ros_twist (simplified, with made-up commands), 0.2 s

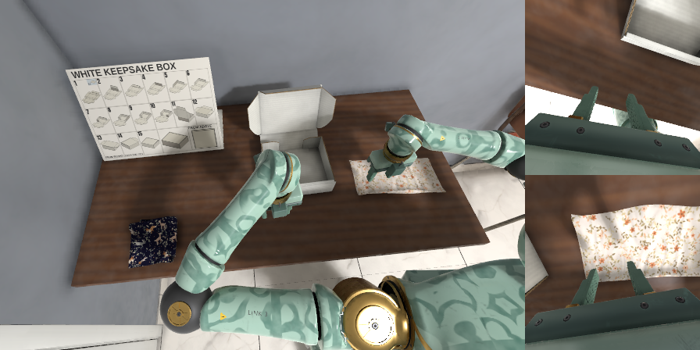R 522 60 52, 2 -2 -100, 18 -98 3, 50. L 377 387 129, 2 -1 -100, 18 -98 1, 50. Base. Camera 121 408 764, 50 2 -87, -1 -100 -2

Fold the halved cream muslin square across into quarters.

right_twist: {linear: {x: 0.010, y: 0.091, z: -0.046}, angular: {x: 0.01, y: 0.07, z: -0.51}}
right_gripper: {position: 0.050}
left_twist: {linear: {x: -0.048, y: 0.142, z: -0.015}, angular: {x: 0.03, y: 0.07, z: -0.55}}
left_gripper: {position: 0.050}
cmd_vel: {linear: {x: 0.000, y: 0.000}, angular: {z: 0.00}}
